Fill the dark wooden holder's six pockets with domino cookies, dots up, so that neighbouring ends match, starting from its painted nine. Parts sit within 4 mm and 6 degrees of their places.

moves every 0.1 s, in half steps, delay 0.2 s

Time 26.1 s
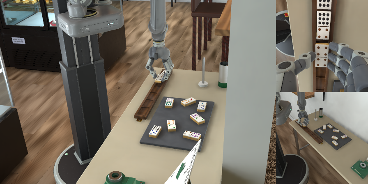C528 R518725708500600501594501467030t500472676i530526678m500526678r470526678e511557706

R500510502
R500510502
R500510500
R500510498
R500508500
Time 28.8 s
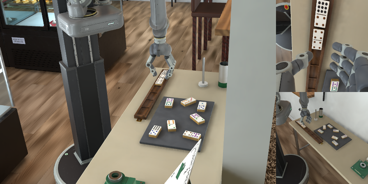C528 R521715694500600500599500484047t500464676i530534678m500534678r470534678e505548698

R521498384500466502500
R521498384498464500500
R523498386498464500500
R521500384500466500500e481518427
R523500384500466500500e478522424
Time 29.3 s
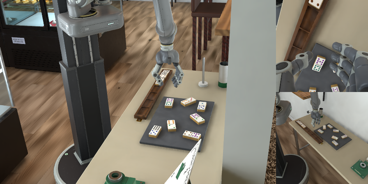C528 R526714665500600500599500515047t500464676i530534678m500534678r470534678e502549678

R523500386500466500500e474524423
R523500384500466500500e473526427
R521500384499466498500
R521500384499466498500
R523500386500466500500
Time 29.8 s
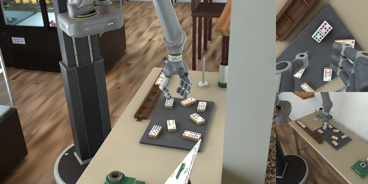C528 R533714633499600500589500546047t500464676i530534678m500534678r470534678e495556657

R523500384500466500500
R523500384499466498500
R521502384499466498500
R521506386498464500500
R520516396498468500500
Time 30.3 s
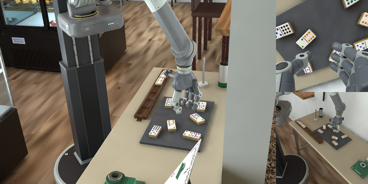C528 R540714598500600500566500575047t500464676i530534678m500534678r470534678e486571635

R518526412500472498500
R511534441499480498500
R505536470498490500500
R502526492498496500500
hold
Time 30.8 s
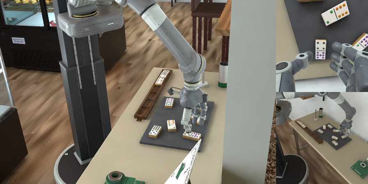C528 R544720579500600501548499588047t500464676i530534678m500534678r470534678e484588628

R500500500
hold
hold
R500504500
R500508500
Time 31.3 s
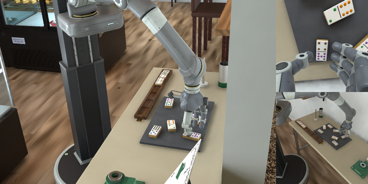C528 R544723578500600500547500588047t500464676i530534678m500534678r470534678e485592628

R500510500
R500510502
R500510502
R500512500
R500512500
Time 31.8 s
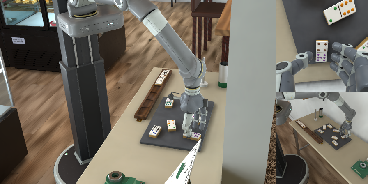C528 R544725578500600500547500588047t500464676i530534678m500534678r470534678e485593627

R500510500
R500508500
R500510500t500502500i500499500m500499500r500498500
R500508500t500510500i500490500m500490500r500490500
R500506500t500502500i500499500m500499500r500499500
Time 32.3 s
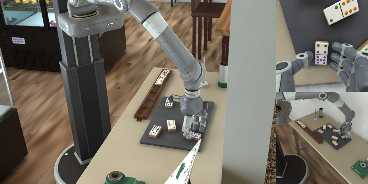C528 R544728578500600500547500588046t500464676i530534678m500534678r470534678e486596627

Rt500501500i500499500m500499500r500499500
R498502500t500505500i500495500m500495500r500495500
Rt500505500i500495500m500495500r500495500
Rt500505500i500495500m500495500r500495500
Rt500502500i500499500m500499500r500499500
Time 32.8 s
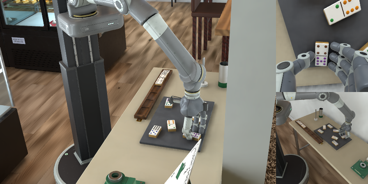C528 R544729578500600500547500588033t500471676i530527678m500527678r470526678e486597627

Rt500505498i500498499m500498499r500497499
R500500500t500509497i500496499m500496499r500496499
R500486502t500510496r500495498
R499468504t500510497i500494499m500495499r500494499
R495448521500510500500r500494498
R486438548500522500500i500494498
R478446579500532500500
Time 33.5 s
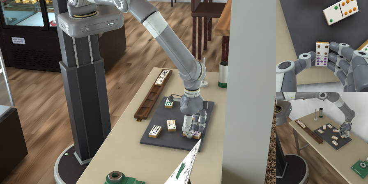C528 R544725579500600500548500588030t500473675i530527678m500526678r470526678e485590628

R471464606502538500500e509402546
R467482620501542502500
R465492621501542502500
R464498623502542500500
R463500621502542500500
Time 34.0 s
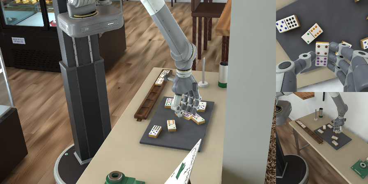C528 R537714601501600499572500570030t500472676i530526678m500526678r470525678e486568637

R465500621501542502500
R467500622501542502500
R467500622500542500500
R463500621502542500500
R465500621501540502500
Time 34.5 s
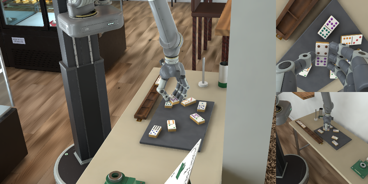C528 R528714635500600500594500535030t500472676i530526678m500526678r470525678e493555655

R465500621501540502500
R465504621501542502500
R465508619500542500500
R467518611500538500500
R471530596502534500500
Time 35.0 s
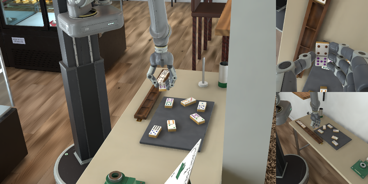C528 R518715668500600500600500496030t500472676i530526678m500526678r470525678e500548676

R482538563502524500500
R491540529502512500500
R498528510
R500512502500502500500
hold
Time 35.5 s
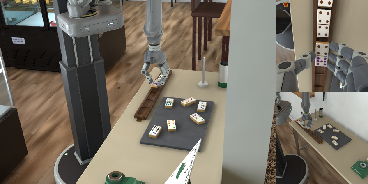C528 R511724689499600500595501469030t500472676i530526678m500526678r470525678e509556687

hold
hold
R500502500
R500508502
R500512500
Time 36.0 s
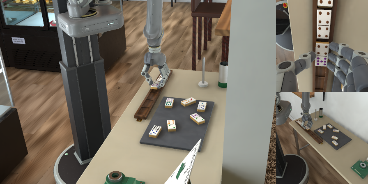C528 R512725690500600500595500468030t500472676i530526678m500526678r470525678e509557688

R500512500
R500510500
R498510501
R498510500
R500510500
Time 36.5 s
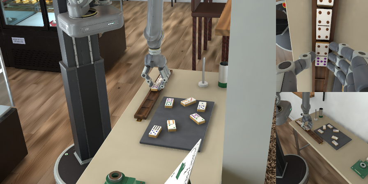C528 R512727690500600500595500468030t500472676i530526678m500526678r470525678e511559687

R500506500
hold
R500500500
hold
hold
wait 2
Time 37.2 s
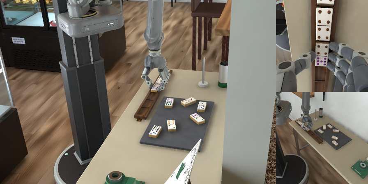C528 R512729690500600500595500468030t500472676i530526678m500526678r470525678e512561686

hold
Rt500506498i500497499m500497499r500497499
Rt500501500i500499500m500499500r500499500
Rt500499500i500501500m500501500r500501500
Rt500498500i500503500m500503500r500502500
Rt500497500i500504500m500504500r500504500
Rt500495500i500505500m500506500r500506500
Rt500494500i500505500m500506500r500506500
Rm500505500
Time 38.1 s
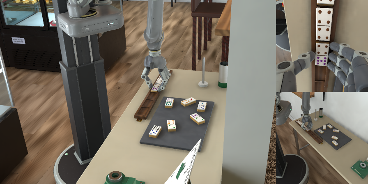C528 R512729690500600500595500468035t500470676i530529678m500528678r470528678e512561686

hold
Ri500501500m500501500r500501500
R498494500
R500480500
R503464495500498500500
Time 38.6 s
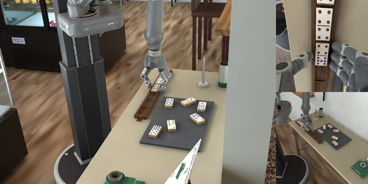C528 R511729690500600500595500468047t500464676i530534678m500534678r470533678e511561686

R512448478500492500500
R522444454500486500500
R537454427500480500500
R550470408500474500500
R555484398500472500500
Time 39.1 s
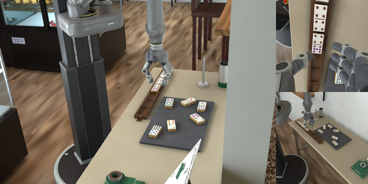C528 R517716680500600500598500478047t500464676i530534678m500534678r470534678e504549685

R555494398500472500500
R553498398500474500500
R555498398500474500500
R555500398500474500500
R555500398498472500500
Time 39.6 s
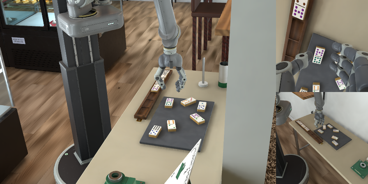C528 R532714653500600500600500505047t500464676i530534678m500534678r470534678e500553668

R555500398498472500500
R555502398500474498500
R555506398500474498500e497552448
R552512402499474498500
R544522416498476500500
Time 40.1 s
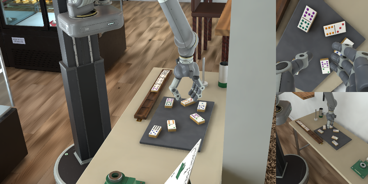C528 R547715624499600501595500530047t500464676i530534678m500534678r470534678e498565653

R533530436498482500500
R520534464499490498500
R509530488
R502516499
R500504500
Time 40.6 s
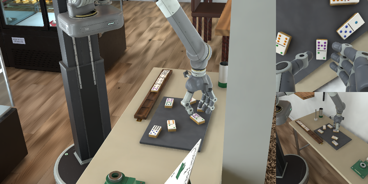C528 R555722610499600500590500544047t500464676i530534678m500534678r470534678e499578646

hold
R498500500500500500500
hold
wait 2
R500504502
R500510502500498500500
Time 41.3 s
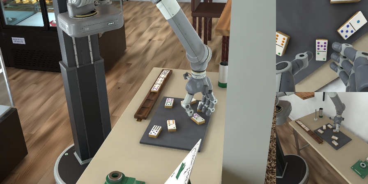C528 R555723610500600500590500544047t500464676i530534678m500534678r470534678e500580645

R500512502
R498512500
R498510500
R498510500
R500510500
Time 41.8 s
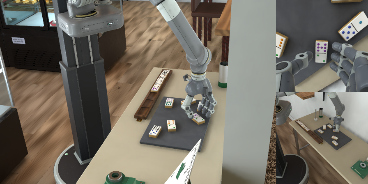C528 R555726610500600500590500544047t500464676i530534678m500534678r470534678e500582645

R500510500
R500510500
R500510500t500506500i500494500m500494500r500494500
R500508500t500505500i500497500m500497500r500498500
Rt500504499r500498500
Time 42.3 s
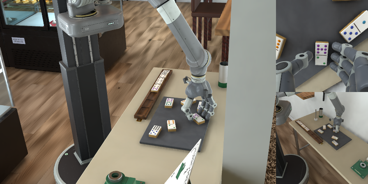C528 R555729610500600500590500544045t500465676i530533678m500533678r470532678e501584644

R500502500t500504500i500496500m500496500r500496500
Rt500505500i500495500m500495500r500495500
Rm500495500r500495500
Rt500505500i500495500m500495500r500495500
Rt500503499i500499500m500499500r500499500
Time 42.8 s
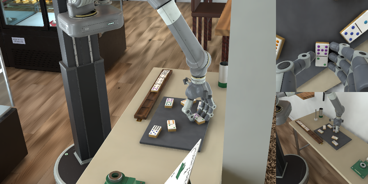C528 R555730610500600500590500544033t500471676i530527678m500527678r470527678e501585644

Rt500506498i500498499m500498499r500498499
R498496500t500510496i500496498m500497498r500496498
R498480501
R496462507500502500500t500510497i500494499m500495499r500494499
R484446521500510500500t500509498
R467442541500518500500
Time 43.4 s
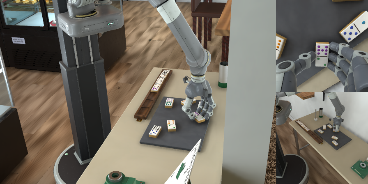C528 R554727610500600500590500544031t500473675i530527678m500527678r470526678e500583645

R448452565500524500500
R435470585502530500500
R429484591502532500500
R427494591501532502500
R425498592501532502500
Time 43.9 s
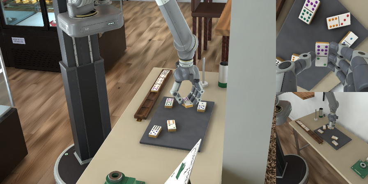C528 R542715626501600500597499524030t500472676i530526678m500526678r470526678e497563652

R427500593501532502500
R427500591500532502500
R427502593500532500500
R427508591502530500500
R430516587501528502500
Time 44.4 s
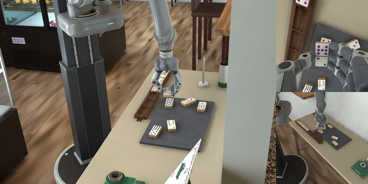C528 R520715654501600499599499490030t500472676i530526678m500526678r470526678e497550667

R442526574501526502500
R457534557501522502500
R476538531502514500500
R489534512
R498518501
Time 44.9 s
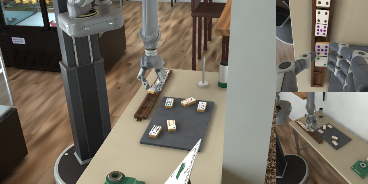C528 R506721671500600500595500469030t500472676i530526678m500526678r470526678e502552672

R500504500
hold
hold
hold
R500504500
R498510500500502500500
